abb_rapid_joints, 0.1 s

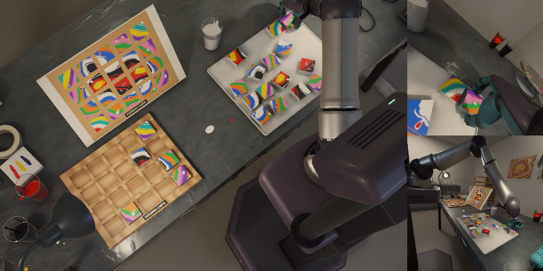R joints 29 66 -11 76 -99 -33 71, 603 -286 25, 0 0 -100, 99 14 0, 57, tips 15 11 125, 24 83 126, 6 83 125, -10 40 66, -22 39 60. Torso joints 708. Base. Camera -64 463 1448, 29 -17 -94, -51 -86 0
MoveAbsJ [29.3,66.2,-10.9,76.2,-99.3,-32.6,71.2], vmax, fine, tool0;
g_MoveTo 57.4;
Set_thumb [15.0,10.6,124.6];
Set_index [23.7,83.0,125.6];
Set_middle [6.3,83.0,125.0];
Set_ring [-10.0,40.2,65.8];
Set_little [-21.5,39.5,59.9];
Set_torso [708.2];
Set_base [0.0,0.0,0.0];

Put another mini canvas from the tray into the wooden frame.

MoveAbsJ [29.4,66.3,-10.8,76.2,-99.3,-32.6,71.1], vmax, fine, tool0;
g_MoveTo 56.1;
Set_thumb [15.0,13.1,124.6];
Set_index [23.7,80.6,125.6];
Set_middle [6.3,80.5,125.0];
Set_ring [-10.0,40.2,66.0];
Set_little [-21.2,39.6,59.7];
